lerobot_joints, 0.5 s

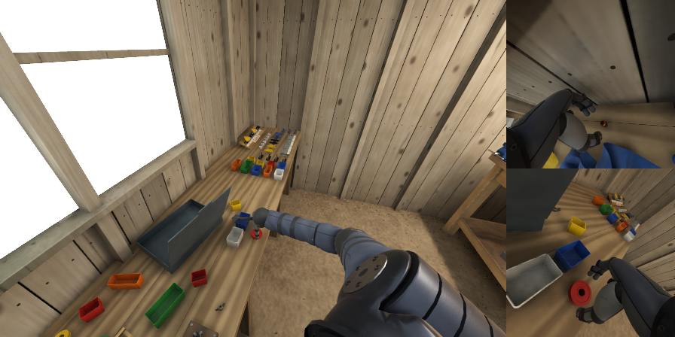R joints 21 47 -36 76 16 -56 69, 549 -462 898, 0 0 -100, 76 -65 0, 66, tips 15 6 124, 24 87 125, 6 87 126, -10 40 65, -22 38 59. L joints 66 71 -119 61 48 -26 99, 437 702 918, 1 0 -100, -48 -88 0, 38, tips 15 -20 124, 24 -73 125, 6 -73 125, -10 -40 66, -21 -39 60. Torso joints 900. Base. Head -41 33. Camera 117 -58 1631, 63 -55 -55, -66 -75 0
{"right_j1.pos": 20.7, "right_j2.pos": 46.9, "right_j3.pos": -36.1, "right_j4.pos": 76.3, "right_j5.pos": 16.3, "right_j6.pos": -56.1, "right_j7.pos": 69.1, "right_grip.pos": 69, "right_thumb_x.pos": 15.0, "right_thumb_y.pos": 6.3, "right_thumb_z.pos": 124.3, "right_index_x.pos": 23.7, "right_index_y.pos": 87.1, "right_index_z.pos": 125.2, "right_middle_x.pos": 6.1, "right_middle_y.pos": 87.4, "right_middle_z.pos": 125.5, "right_ring_x.pos": -9.9, "right_ring_y.pos": 39.7, "right_ring_z.pos": 65.5, "right_little_x.pos": -21.6, "right_little_y.pos": 38.5, "right_little_z.pos": 59.2, "left_j1.pos": 65.5, "left_j2.pos": 71.3, "left_j3.pos": -119.3, "left_j4.pos": 60.9, "left_j5.pos": 48.4, "left_j6.pos": -25.7, "left_j7.pos": 99.0, "left_grip.pos": 40, "left_thumb_x.pos": 15.0, "left_thumb_y.pos": -19.8, "left_thumb_z.pos": 124.0, "left_index_x.pos": 23.8, "left_index_y.pos": -73.4, "left_index_z.pos": 124.9, "left_middle_x.pos": 6.3, "left_middle_y.pos": -73.3, "left_middle_z.pos": 125.1, "left_ring_x.pos": -9.8, "left_ring_y.pos": -40.3, "left_ring_z.pos": 65.7, "left_little_x.pos": -21.5, "left_little_y.pos": -39.3, "left_little_z.pos": 59.7, "t1.pos": 900.0, "forward.pos": 0.0, "left.pos": 0.0, "turn_left.pos": 0.0, "pan.pos": -41.3, "tilt.pos": 33.4}

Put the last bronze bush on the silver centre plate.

{"right_j1.pos": 20.7, "right_j2.pos": 46.8, "right_j3.pos": -36.1, "right_j4.pos": 76.2, "right_j5.pos": 16.3, "right_j6.pos": -56.0, "right_j7.pos": 69.0, "right_grip.pos": 69, "right_thumb_x.pos": 15.0, "right_thumb_y.pos": 6.0, "right_thumb_z.pos": 124.3, "right_index_x.pos": 23.6, "right_index_y.pos": 87.3, "right_index_z.pos": 125.2, "right_middle_x.pos": 6.0, "right_middle_y.pos": 87.5, "right_middle_z.pos": 125.5, "right_ring_x.pos": -9.9, "right_ring_y.pos": 39.7, "right_ring_z.pos": 65.4, "right_little_x.pos": -21.3, "right_little_y.pos": 38.5, "right_little_z.pos": 59.2, "left_j1.pos": 62.6, "left_j2.pos": 67.1, "left_j3.pos": -120.0, "left_j4.pos": 54.0, "left_j5.pos": 53.3, "left_j6.pos": -21.8, "left_j7.pos": 95.2, "left_grip.pos": 40, "left_thumb_x.pos": 15.1, "left_thumb_y.pos": -19.9, "left_thumb_z.pos": 124.0, "left_index_x.pos": 23.8, "left_index_y.pos": -73.4, "left_index_z.pos": 124.9, "left_middle_x.pos": 6.3, "left_middle_y.pos": -73.6, "left_middle_z.pos": 125.1, "left_ring_x.pos": -9.8, "left_ring_y.pos": -40.3, "left_ring_z.pos": 65.3, "left_little_x.pos": -21.6, "left_little_y.pos": -39.5, "left_little_z.pos": 59.4, "t1.pos": 900.0, "forward.pos": 0.0, "left.pos": 0.0, "turn_left.pos": 0.0, "pan.pos": -41.3, "tilt.pos": 33.4}
